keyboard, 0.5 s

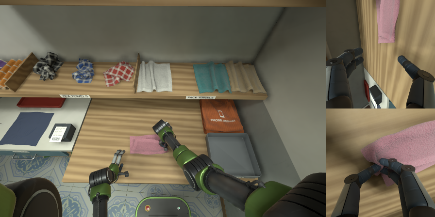R 12 979 392, -20 98 3, -97 -20 16, 0, tips 0 -8 143, 12 6 144, -12 5 146. L -241 876 264, 12 58 80, -9 81 -58, 78, tips 0 49 145, 12 -47 146, -12 -47 146. Base. Head 0 54. Camera 1013, 0 81 58, 100 0 0

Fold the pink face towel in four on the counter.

R> a2 r6 w4
